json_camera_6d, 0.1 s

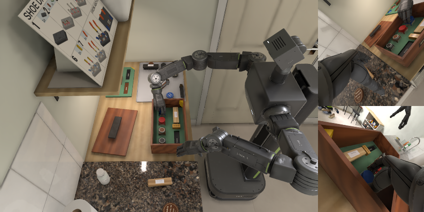R 18 24 1302, 4 66 75, 25 72 -65, 36, tips 13 14 105, 20 63 106, 6 63 105, -8 34 55, -18 33 50. L 142 213 976, 4 63 78, 96 18 -19, 81, tips 13 10 103, 18 -89 104, 3 -90 105, -11 -90 102, -24 -88 86. Base. Camera 1088, -3 -63 -78
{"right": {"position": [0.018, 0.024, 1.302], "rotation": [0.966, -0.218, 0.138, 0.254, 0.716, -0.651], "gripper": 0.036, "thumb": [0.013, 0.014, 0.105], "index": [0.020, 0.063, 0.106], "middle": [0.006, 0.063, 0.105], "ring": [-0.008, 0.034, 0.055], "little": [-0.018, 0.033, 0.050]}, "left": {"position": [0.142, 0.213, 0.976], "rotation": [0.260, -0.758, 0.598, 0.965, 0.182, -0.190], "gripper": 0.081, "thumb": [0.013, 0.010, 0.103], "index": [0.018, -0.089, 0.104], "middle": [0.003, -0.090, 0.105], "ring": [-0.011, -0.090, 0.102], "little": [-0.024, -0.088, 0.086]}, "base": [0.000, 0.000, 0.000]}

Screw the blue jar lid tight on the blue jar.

{"right": {"position": [0.018, 0.025, 1.303], "rotation": [0.991, -0.119, 0.056, 0.126, 0.738, -0.663], "gripper": 0.018, "thumb": [0.014, 0.036, 0.099], "index": [0.019, 0.052, 0.103], "middle": [0.005, 0.054, 0.102], "ring": [-0.008, 0.034, 0.053], "little": [-0.018, 0.033, 0.048]}, "left": {"position": [0.142, 0.213, 0.976], "rotation": [0.260, -0.758, 0.598, 0.965, 0.181, -0.191], "gripper": 0.081, "thumb": [0.013, 0.010, 0.103], "index": [0.018, -0.089, 0.104], "middle": [0.003, -0.090, 0.105], "ring": [-0.011, -0.090, 0.102], "little": [-0.024, -0.088, 0.086]}, "base": [0.000, 0.000, 0.000]}
